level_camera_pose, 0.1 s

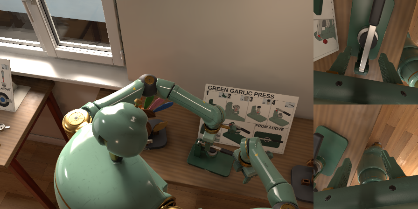R 306 1172 549, 1 100 1, 36 0 -93, 60. L 198 1199 713, 2 100 -1, -39 0 -92, 55. Base. Camera 1350, -3 79 62, 100 3 0
R577793387501600501536500407060 L549800428502600499461500408055 B500500500

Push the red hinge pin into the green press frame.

L545793431500600499461499408055
